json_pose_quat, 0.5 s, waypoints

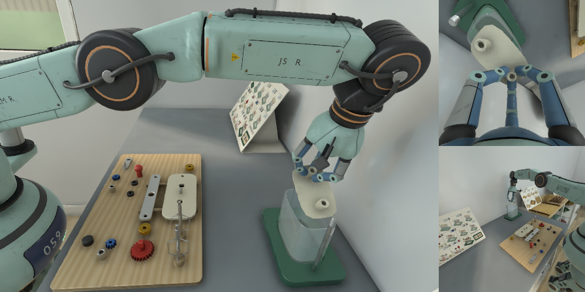R 682 -28 212, -2 31 -95, -36 88 30, 13, tips 0 -14 147, 12 7 146, -13 8 146. Base. Camera 442 -410 492, 9 86 -49, 100 -8 4
{"arm": {"position": [0.682, -0.028, 0.212], "rotation": [0.022, -0.183, 0.970, 0.157], "gripper": 0.013, "thumb": [0.000, -0.014, 0.147], "index": [0.012, 0.007, 0.146], "middle": [-0.013, 0.008, 0.146]}, "base": [0.000, 0.000, 0.000]}

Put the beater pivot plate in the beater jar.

{"arm": {"position": [0.684, -0.028, 0.206], "rotation": [0.025, -0.164, 0.974, 0.157], "gripper": 0.000, "thumb": [0.000, -0.004, 0.142], "index": [0.002, 0.001, 0.141], "middle": [-0.003, 0.001, 0.140]}}
